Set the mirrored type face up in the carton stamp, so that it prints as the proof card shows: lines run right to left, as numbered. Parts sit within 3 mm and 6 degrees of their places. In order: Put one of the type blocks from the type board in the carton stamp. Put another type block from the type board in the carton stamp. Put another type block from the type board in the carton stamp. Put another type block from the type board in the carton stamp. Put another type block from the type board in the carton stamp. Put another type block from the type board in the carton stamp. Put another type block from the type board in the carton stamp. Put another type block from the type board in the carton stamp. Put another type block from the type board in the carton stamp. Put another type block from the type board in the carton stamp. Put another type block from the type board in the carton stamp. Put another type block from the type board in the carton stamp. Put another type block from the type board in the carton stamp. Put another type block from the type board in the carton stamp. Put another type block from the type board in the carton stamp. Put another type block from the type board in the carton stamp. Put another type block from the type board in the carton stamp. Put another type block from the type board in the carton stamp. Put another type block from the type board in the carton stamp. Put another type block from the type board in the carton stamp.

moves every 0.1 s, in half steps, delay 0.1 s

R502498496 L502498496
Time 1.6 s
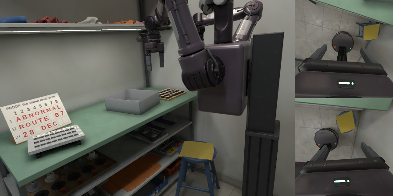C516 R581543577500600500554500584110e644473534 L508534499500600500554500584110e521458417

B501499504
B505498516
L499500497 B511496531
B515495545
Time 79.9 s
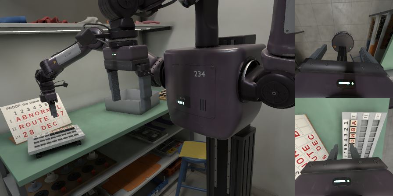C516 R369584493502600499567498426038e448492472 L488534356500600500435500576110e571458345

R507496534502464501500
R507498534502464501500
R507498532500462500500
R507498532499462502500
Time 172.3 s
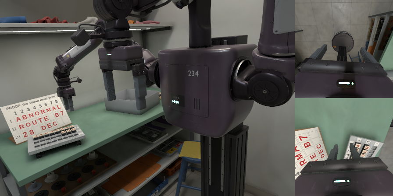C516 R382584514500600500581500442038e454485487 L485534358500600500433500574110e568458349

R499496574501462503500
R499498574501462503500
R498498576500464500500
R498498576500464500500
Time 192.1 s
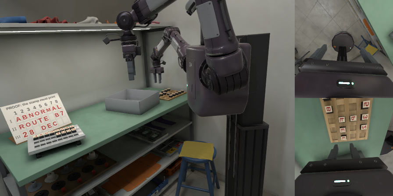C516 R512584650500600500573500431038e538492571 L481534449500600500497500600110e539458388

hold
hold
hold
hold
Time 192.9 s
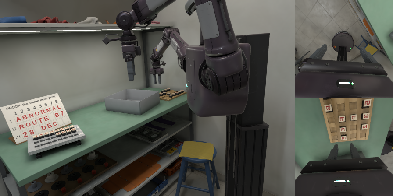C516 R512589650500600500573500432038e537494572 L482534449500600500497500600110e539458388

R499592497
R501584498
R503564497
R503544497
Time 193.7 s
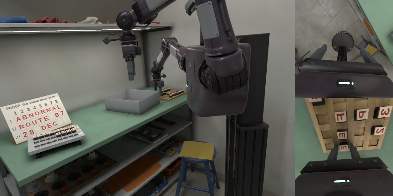C516 R512612650500600500573500432038e536507577 L482534449500600500497500600110e539458388

R502496496500500500482
hold
hold
hold
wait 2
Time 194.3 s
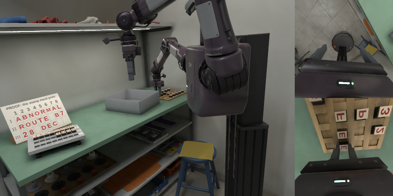C516 R512612650500600500573500432026e535507577 L482534449500600500497500600110e539458388

R503496499
R503484499502500501493
R502468496500500500504
R501446494500500500500
R501432494
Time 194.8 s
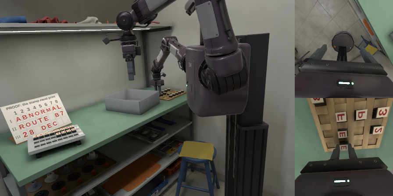C516 R512607650500600500573500432026e536502576 L482534449500600500497500600110e539458388

R496424489500504500500
R490424484500508500500
R481428474500514500500
R475438464498520499500
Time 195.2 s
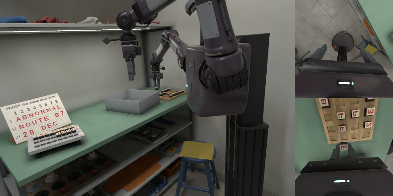C516 R510591648500600501570501428026e536492570 L482534449500600500497500600110e539458388

R464454453500526500500
R457470445500532500500
R453482439500534500500
R455494440500534500500
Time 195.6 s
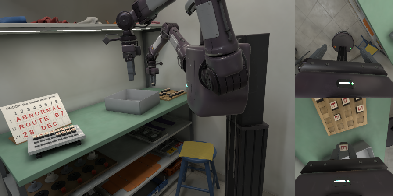C516 R501582637500600501553500415026e535483564 L482534449500600500497500600110e539458388

R457498445500532500500
R461498451499528502500
R473498463499520502500
R485496475500512500500
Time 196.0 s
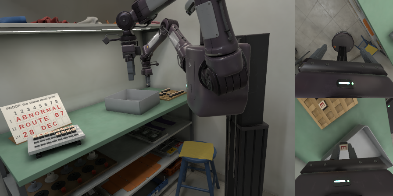C516 R491582626500600500532500405026e535480561 L482534449500600500497500600110e539458388

hold
R500498496
hold
hold
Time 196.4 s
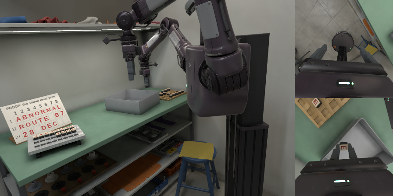C516 R490582624500600500528500404026e535480560 L482534449500600500497500600110e539458388

hold
B502501506
R503498497500502500500 B506503517
B510505529
B513507540
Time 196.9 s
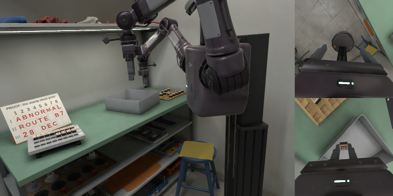C516 R483582620500600500531500405026e527480557 L481534445500600500494500600110e540458385

B516509551
B519510559
L505498498 B521511566
B523513570
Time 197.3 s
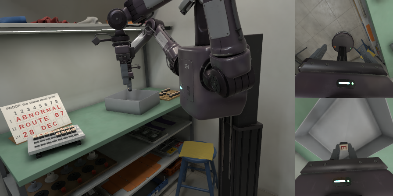C516 R449582598500600500546500411026e501480542 L476534425500600500477500597110e545458375

B524513573
B524513575
B523514575
B523513572
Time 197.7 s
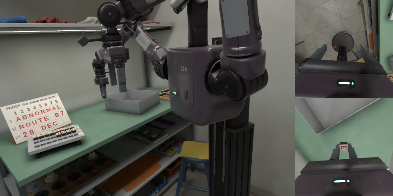C516 R409582558500600500565500424026e473480516 L474534396500600500456500590110e553458363

B522512567
B519511561
B517509552
B514507543
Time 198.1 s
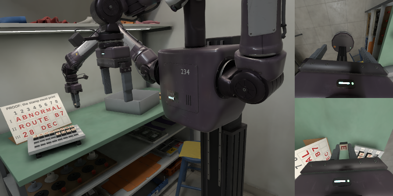C516 R382582516500600501579500439026e454480490 L479534371500600500439500579110e563458355

B511506533
B507504521
B503501509
hold
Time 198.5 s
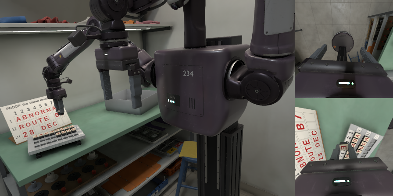C516 R373582496500600501584500446026e448480479 L483534360500600500432500573110e566458352

hold
hold
hold
hold
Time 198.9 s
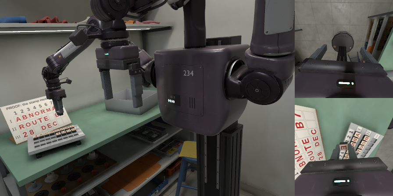C516 R373582497500600500584500446026e449480479 L483534361500600500432500573110e566458353

hold
hold
hold
R503498484500508500500
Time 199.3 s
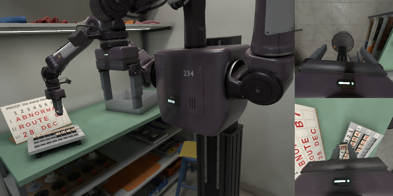C516 R373582497500600501584500446026e448480479 L483534360500600500432500573110e566458352

R504498462500516500500
R504498438500526500500
R504502420499534502500e496504500
R503512416500536500500e489512504
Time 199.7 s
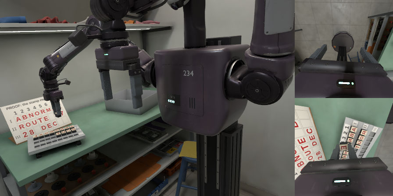C516 R373582487500600500575500434026e449479478 L483534360500600500432500573110e566458352

R504524420500534500500
R503542435500528500500
R504552453499522502500
R504546473497512501500
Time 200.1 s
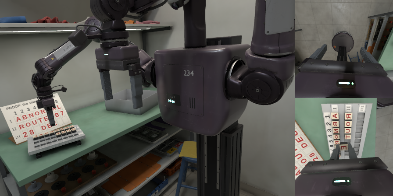C516 R374590470500600501557500418026e444484478 L483534360500600500432500573110e566458352

R502530490
R504512500500500500500
R503500499
hold
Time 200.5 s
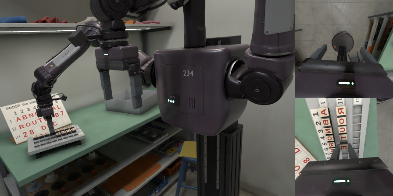C516 R374596468500600500554500416026e443486478 L483534361500600500432500573110e566458352

hold
R504512502
R504524502
R502528501
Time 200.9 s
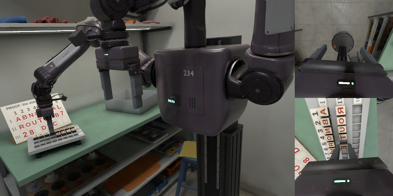C516 R374598468500600500554500416026e441488478 L483534360500600500432500573110e566458352

R503522499
R503516499
R504512500500502500512
hold
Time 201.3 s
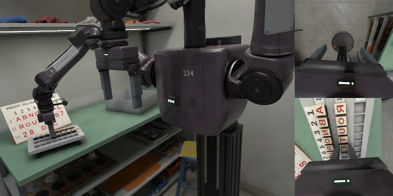C516 R374603468500600500554500416026e440490478 L483534360500600500432500573110e566458352

hold
hold
hold
hold
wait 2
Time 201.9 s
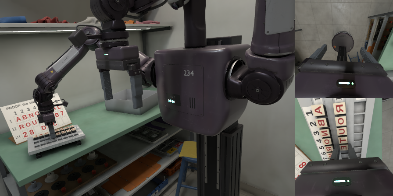C516 R374604468500600500553500415029e440490479 L483534360500600500432500573110e566458352

hold
hold
hold
hold
